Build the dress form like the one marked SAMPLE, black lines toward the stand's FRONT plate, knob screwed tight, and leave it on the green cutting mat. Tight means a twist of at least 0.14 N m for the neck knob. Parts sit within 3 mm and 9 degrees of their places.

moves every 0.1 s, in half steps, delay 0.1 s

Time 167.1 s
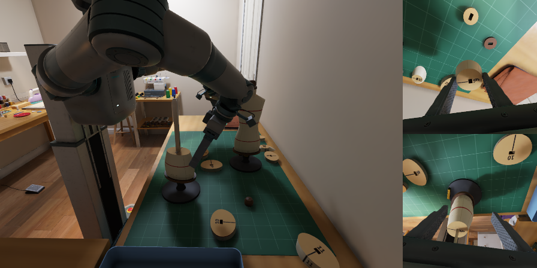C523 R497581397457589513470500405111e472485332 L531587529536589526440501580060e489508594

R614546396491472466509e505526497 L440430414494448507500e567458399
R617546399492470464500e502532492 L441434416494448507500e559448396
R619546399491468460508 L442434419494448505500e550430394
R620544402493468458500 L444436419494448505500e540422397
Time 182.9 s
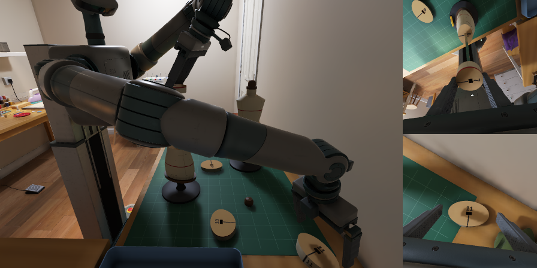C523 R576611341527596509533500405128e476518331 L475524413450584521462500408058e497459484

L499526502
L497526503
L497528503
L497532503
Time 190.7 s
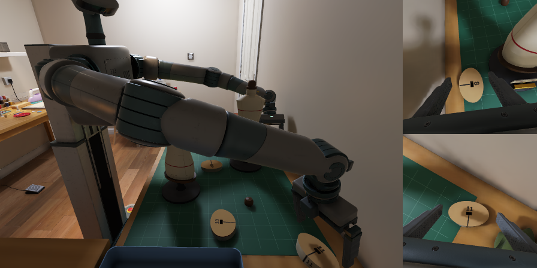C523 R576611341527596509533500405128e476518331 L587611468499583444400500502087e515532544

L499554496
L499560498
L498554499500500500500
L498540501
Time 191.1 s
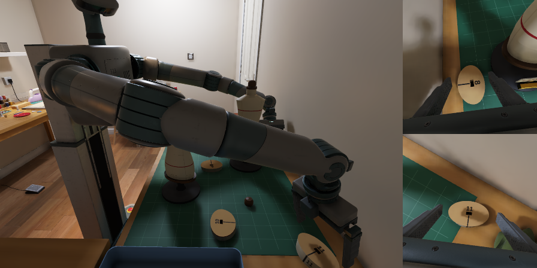C523 R576611341527596509533500405128e476518331 L588619467499583444400500502087e514536541

L498522501
L497510503
hold
L498500501500500500460
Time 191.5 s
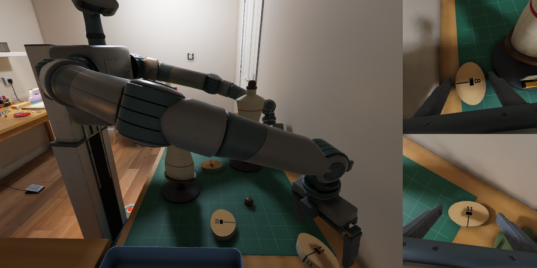C523 R576611341527596509533500405128e476518331 L588623467499583444400500502087e514540538

L498498501500500500460
L496498501500500500460
L496498501500500500490
L496494501500500500490
L498480501500500500490
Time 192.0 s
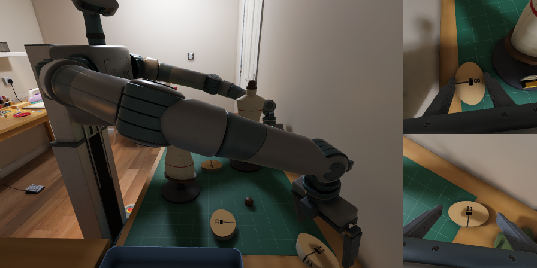C523 R576611341527596509533500405128e476518331 L588624467498583444400500502065e514540538

L498460501
L499428504504496499500e507448519
L496400507507492498500e511422534
L496374513511486499500
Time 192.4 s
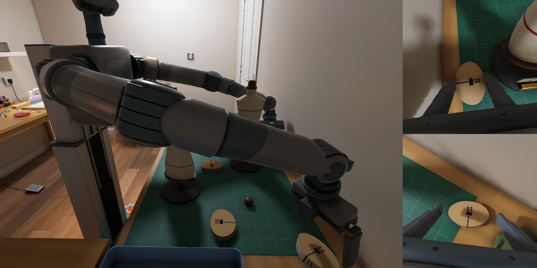C523 R576611341527596509533500405128e476518331 L588615468500584445400500501065e515533542

L494362521515482500500
L492356529516480503500
L490354535516478503500
L486354542518476503500
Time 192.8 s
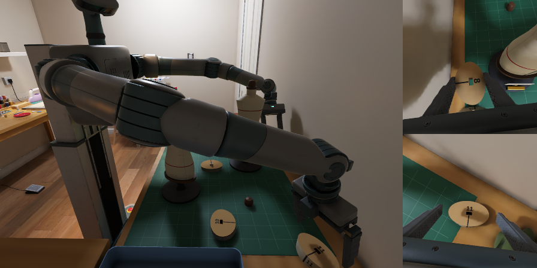C523 R576611341527596509533500405128e476518331 L587596470504587452400500492065e515519549

L482354547518474503500e485382529
L478356554518474503500
L473358557518472503500
L468362559517470505500
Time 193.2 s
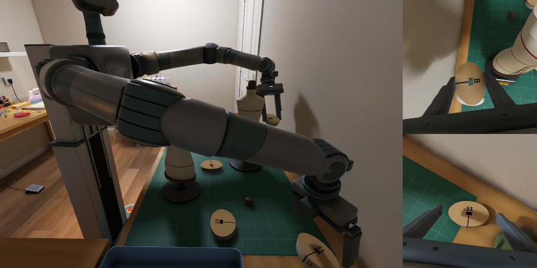C523 R576611341527596509533500405128e476518331 L585573478509592461402500478065e512500555

L461364562517468505500
L455366560515466506500
L445368559511464505500e455404533
L437370552507464504500
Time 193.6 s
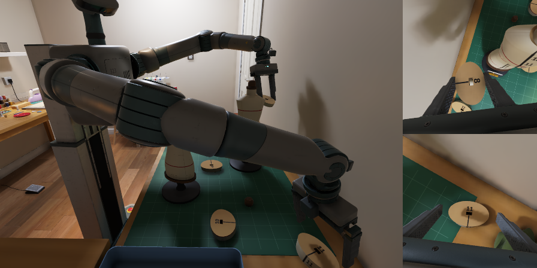C523 R576611341527596509533500405128e476518331 L579552487513595471408500461065e506483562

L426376547505462504500
L411382533501462502500
L401390519498462499500
L390400497495462496500
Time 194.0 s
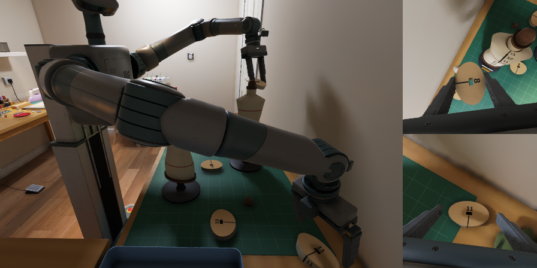C523 R576611341527596509533500405128e476518331 L567533493517596476418500442065e496469569

L383412479493464494500e435430531
L379428458490464493500e439430516
L378442441488466490500
L380456427488468490500
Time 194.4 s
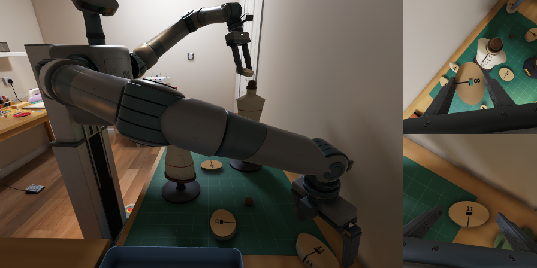C523 R576611341527596509533500405128e476518331 L547518488527593477433501425065e482454575

L383464416487470488500
L385474408487472488500
L389482403487474486500e466420430
L392488398489476486500e466414409
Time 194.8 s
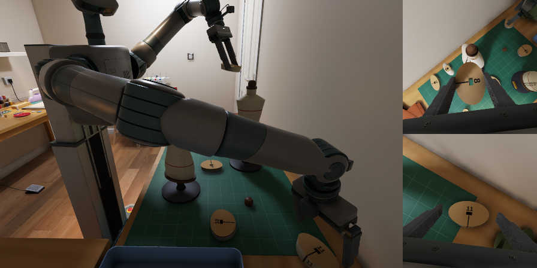C523 R576611341527596509533500405128e476518331 L532514475537590476445500417065e477446572

L395494395489478486500
L398498391491478487500
L399502389491480487500
L401508390493484490500e460430353
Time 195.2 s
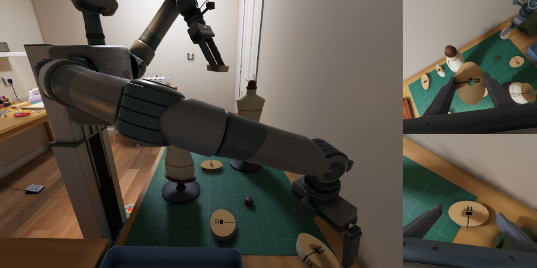C523 R576611341527596509533500405128e476518331 L515513455548585478457501410065e470428550

L401510388e460442351
L401514388
L402518386498498499500
L404522387
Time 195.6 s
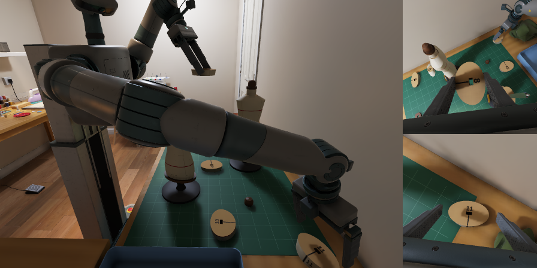C523 R576611341527596509533500405128e476518331 L500515437552583479461500408065e464419527

L403524389e460486357
L405528395e478502369
L411530405e493514381
L425528428e499518404
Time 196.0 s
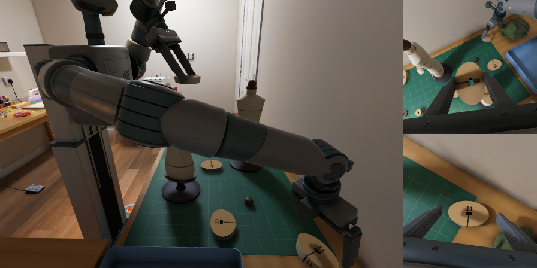C523 R576611341527596509533500405128e476518331 L488519421552583479462501408065e460418510

L444524450
L464516473
hold
hold
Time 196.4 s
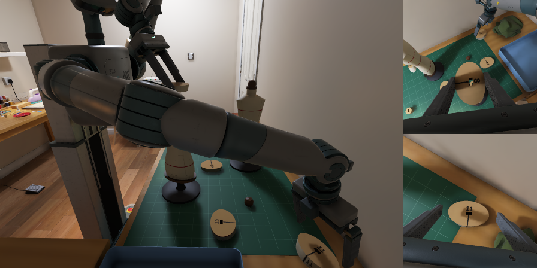C523 R576611341527596509533500405128e476518331 L479523412552583479461500408065e459419497

hold
hold
L497502503
L497508503498500501500
L497516503
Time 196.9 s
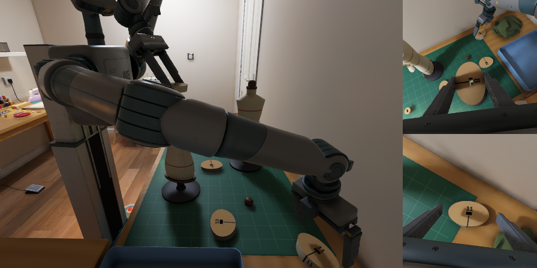C523 R576611341527596509533500405128e476518331 L479523412551583478461500408065e459420496

L499522504
L499526504
L499528502
L498528501
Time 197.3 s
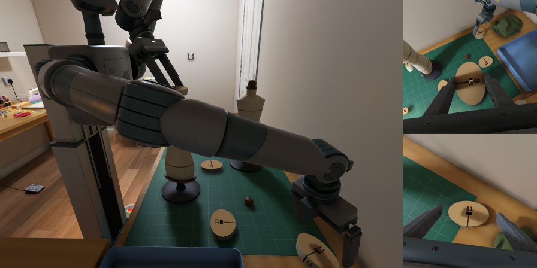C523 R576611341527596509533500405128e476518331 L479526412551583478461499408065e460420494

L498530501
L497538503
L497550503
L497574503e509524446
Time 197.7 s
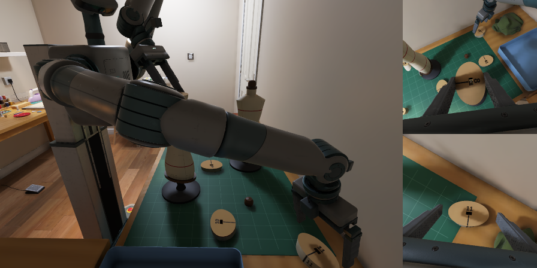C523 R576611341527596509533500405128e476518331 L479531412551583477461499408065e460422491

L499598502e535546431
L499622504e563576418
L497634503e599610418
L497628503e614628429
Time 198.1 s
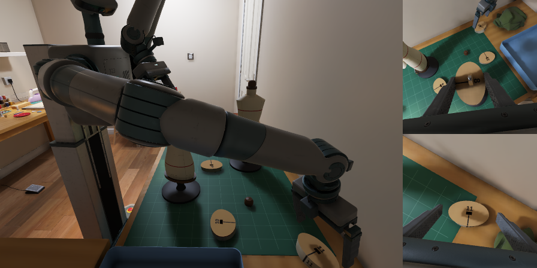C523 R576611341528596509532500405128e476518331 L479545412551583478462499408065e465427482

L498612501e614634444
L498586501e591614460
L498560501e566588475
L498534501e537556486
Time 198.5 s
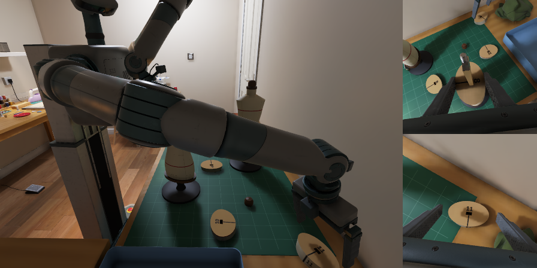C523 R576611341527596509533500405128e476518331 L479564412551583478461499408065e481447472

L498516501
hold
hold
hold
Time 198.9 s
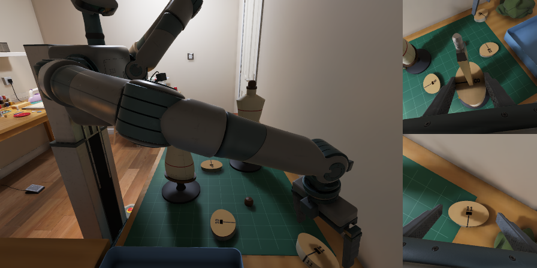C523 R576611341527596509533500405128e476518331 L479568412551583477461499408065e486453471

hold
L497500503499500502526
hold
hold
L498498501500500500500
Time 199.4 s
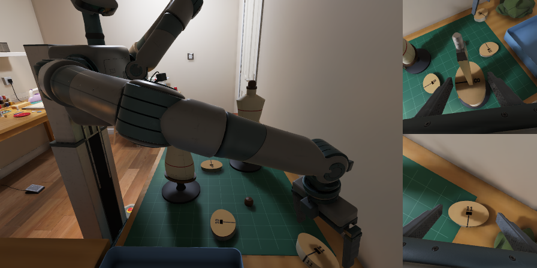C523 R576611341527596509533500405128e476518331 L479569412551583477461499408091e486453471

L492492506
L480480511
L465464521501498502500
L448448535504496509500
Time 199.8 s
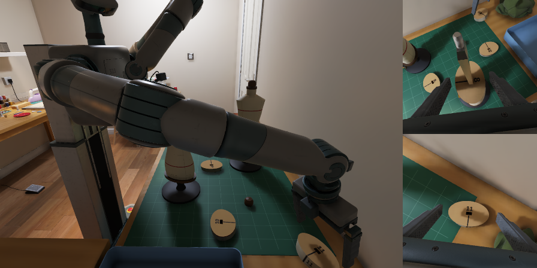C523 R576611341527596509533500405128e476518331 L477567412551583478461499408091e485451471

L446442557509494519500e501456561
L454446580514492531500e522462596
L473458600516488538503
L490474612516486544500
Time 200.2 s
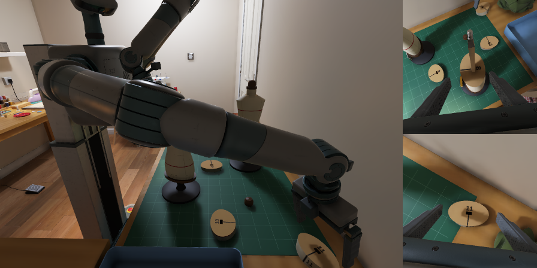C523 R576611341527596509533500405128e476518331 L470560419544588482464499407091e485446478

L510494615516484546503
L527512616516482546500
L543534610514480539500e579566642
L560554603510478530500e566572623
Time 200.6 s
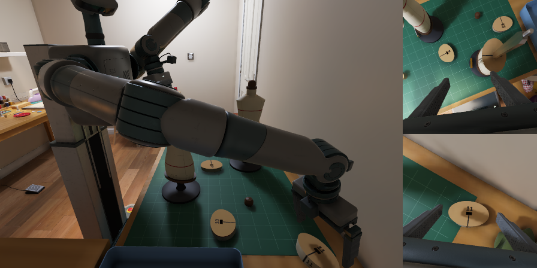C523 R576611341527596509533500405128e476518331 L471557436523597492472498404097e495448502

L573572586505476512505
L584586570500474494500
L587594550497476476500
L587596536496478463500
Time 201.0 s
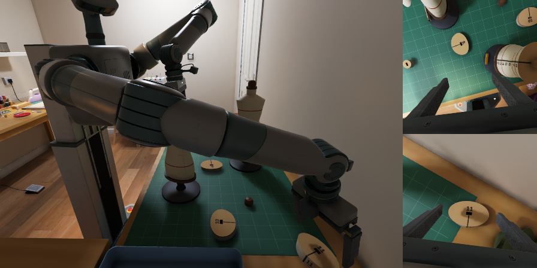C523 R576611341527596509533500405128e476518331 L481568451513599497485499401102e504458519

L584594520496482455500
L581594509498484451500
L579596500498484451500e537610417
L579600494496486449500e545658430
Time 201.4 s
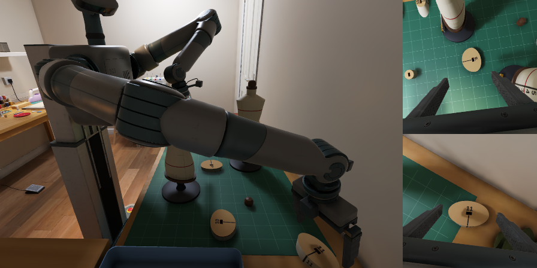C523 R576611341527596509532500405128e476518331 L496585456536593499497501400102e511472510

L572602488496488457500e548692464
L563604483496494470500e544710507
L549596483499496483500e530688525
L535582487e517638526
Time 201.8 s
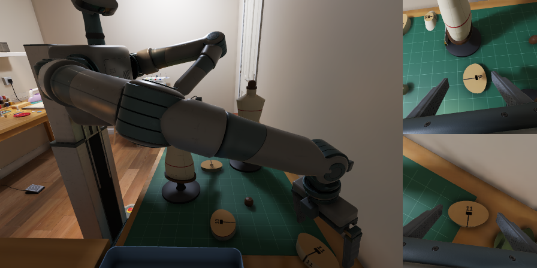C523 R576611341527596509533500405128e476518331 L507599455553585501502500400102e517494507

L521558492e508582515
Le503542505
L503512497
hold
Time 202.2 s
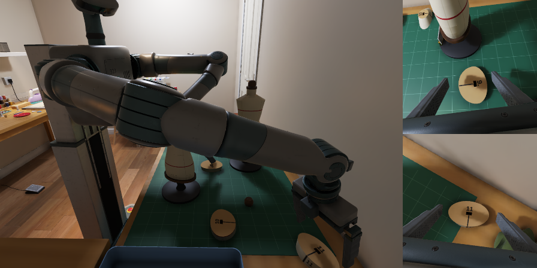C523 R576611341527596509533500405128e476518331 L511610453555583502503500400102e519512509

hold
hold
hold
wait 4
L500516500
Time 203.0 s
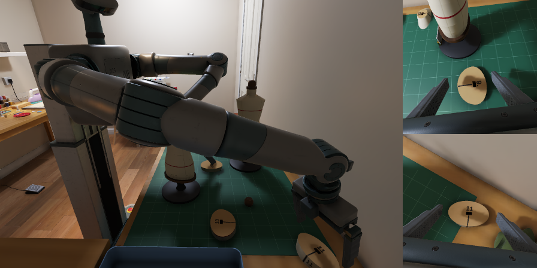C523 R576611341527596509533500405128e476518331 L512611453556583502503500400102e519513509

L500536500e499528496
L498554499e498540491
L500560500
L498552499
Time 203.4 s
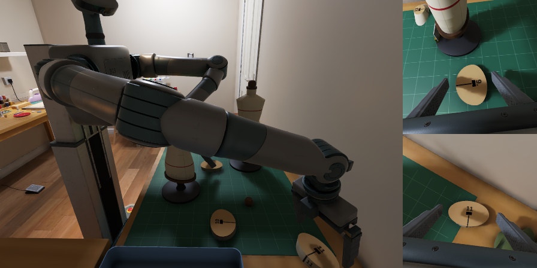C523 R576611341527596509533500405128e476518331 L512617453556583502503500400102e518516509

L498542501e498548508
L498524501e500536515
hold
hold
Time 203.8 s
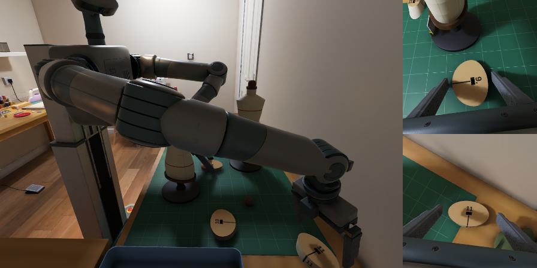C523 R576611341527596509533500405128e476518331 L512623452556583502503500400102e518523508

L499500502498500499460
L499500502498500499460
L499498502500500500460
L498498501500500500490
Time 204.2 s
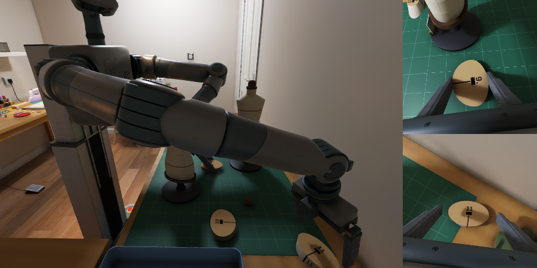C523 R576611341527596509533500405128e476518331 L512624452556583502503500400078e518525509

L498496501500500500490
L498482501500500500490
L498462501
L498428499500502500500e505442506
L495400494500504500500e505420506
